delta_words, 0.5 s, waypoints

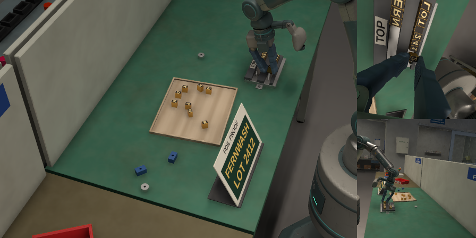R 293 1172 1422, 27 96 -11, 89 -29 -35, 18. Base. Camera 1225, -2 70 71, 100 3 0

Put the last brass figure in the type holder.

R right 2 down 15 away 4 tipaway 0 close 8 B500500500
